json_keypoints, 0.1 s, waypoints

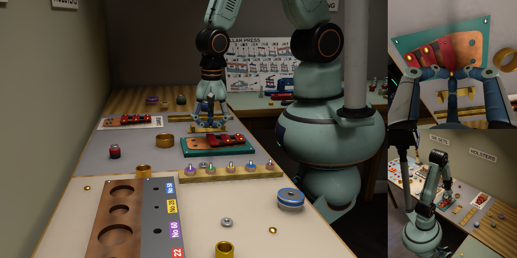R 288 158 58, 1 0 -100, 90 -44 1, 9, tips 0 -14 131, 10 6 131, -10 6 131. Base. Camera 215 1077 379, 13 -93 -33, -99 -13 0
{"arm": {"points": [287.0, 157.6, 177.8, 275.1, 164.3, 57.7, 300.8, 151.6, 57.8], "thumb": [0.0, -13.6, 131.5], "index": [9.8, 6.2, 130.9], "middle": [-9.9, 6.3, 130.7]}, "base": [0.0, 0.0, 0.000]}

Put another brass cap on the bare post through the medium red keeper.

{"arm": {"points": [250.5, 139.9, 160.1, 241.7, 144.7, 40.1, 259.4, 135.3, 40.1], "thumb": [0.0, -7.7, 127.7], "index": [1.8, -0.6, 123.9], "middle": [-1.6, 1.8, 124.5]}, "base": [-0.1, 0.0, 0.000]}
